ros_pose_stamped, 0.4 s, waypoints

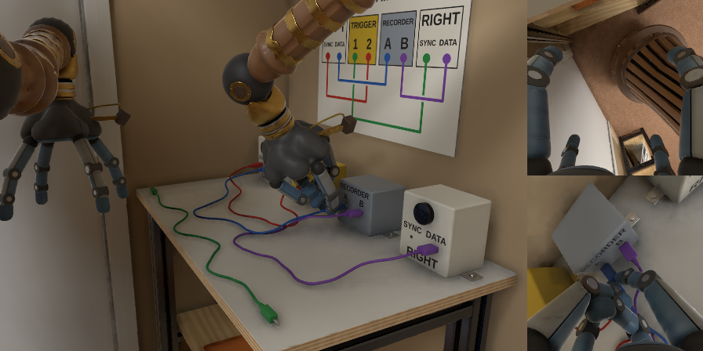R 658 -75 847, 54 -17 -83, -79 26 -56, 0, tips 0 19 148, 11 3 179, 0 -24 109, -10 3 179. L 313 248 861, -7 -15 -99, 11 -98 14, 195, tips 0 110 179, 110 0 179, 0 -110 179, -110 0 179. Base. Camera 1 -575 1127, 68 69 -26, 71 -70 0
right_pose: {position: {x: 0.6575, y: -0.0750, z: 0.8469}, orientation: {x: -0.562, y: 0.773, z: -0.238, w: 0.174}}
right_gripper: {position: 0.0000}
right_thumb: {thumb_x: 0.0000, thumb_y: 0.0191, thumb_z: 0.1479}
right_index: {index_x: 0.0106, index_y: 0.0029, index_z: 0.1786}
right_middle: {middle_x: 0.0000, middle_y: -0.0243, middle_z: 0.1087}
right_ring: {ring_x: -0.0104, ring_y: 0.0030, ring_z: 0.1787}
left_pose: {position: {x: 0.3127, y: 0.2477, z: 0.8613}, orientation: {x: 0.995, y: 0.054, z: -0.038, w: 0.074}}
left_gripper: {position: 0.1954}
left_thumb: {thumb_x: 0.0000, thumb_y: 0.1098, thumb_z: 0.1788}
left_index: {index_x: 0.1099, index_y: 0.0000, index_z: 0.1788}
left_middle: {middle_x: 0.0000, middle_y: -0.1099, middle_z: 0.1788}
left_ring: {ring_x: -0.1099, ring_y: 0.0000, ring_z: 0.1788}
base: {forward: 0.0000, left: 0.0000, turn_left: 0.000}

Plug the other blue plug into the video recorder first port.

right_pose: {position: {x: 0.6651, y: -0.0790, z: 0.8471}, orientation: {x: -0.559, y: 0.774, z: -0.242, w: 0.176}}
right_thumb: {thumb_x: 0.0000, thumb_y: 0.0232, thumb_z: 0.1439}
right_index: {index_x: -0.0026, index_y: -0.0055, index_z: 0.1707}
right_middle: {middle_x: 0.0000, middle_y: -0.0257, middle_z: 0.1125}
right_ring: {ring_x: 0.0024, ring_y: -0.0060, ring_z: 0.1708}
left_pose: {position: {x: 0.3132, y: 0.2475, z: 0.8612}, orientation: {x: 0.995, y: 0.054, z: -0.038, w: 0.073}}
